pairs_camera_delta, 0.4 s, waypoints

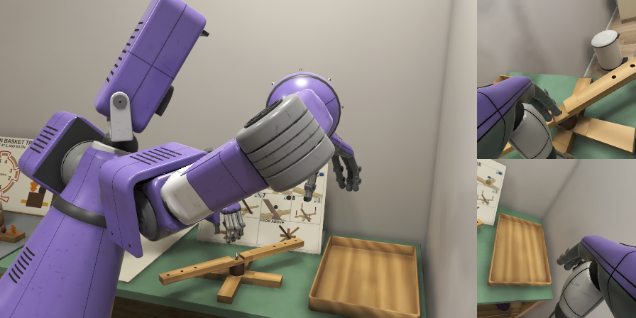R 182 63 985, 0 97 26, 76 -17 63, 96, tips 15 -12 123, 21 106 124, 4 106 125, -13 107 122. L -43 219 1411, -2 97 25, -53 -22 82, 58, tips 15 -10 124, 21 -83 126, 4 -83 126, -12 -84 122. Base. Camera 699, 0 -97 -26

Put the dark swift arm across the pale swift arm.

R: position x=+0 y=+0 z=+0 rotation rx=-0.1 ry=+0.0 rz=-0.1 | L: position x=-124 y=-8 z=+86 rotation rx=+0.0 ry=-11.8 rz=-3.6 thumb thumb_x=+0 thumb_y=+0 thumb_z=-1 index index_x=+0 index_y=+0 index_z=+0 middle middle_x=+0 middle_y=+0 middle_z=+0 ring ring_x=+0 ring_y=+0 ring_z=+0 | base forward=+0 left=+0 turn_left=+0.0
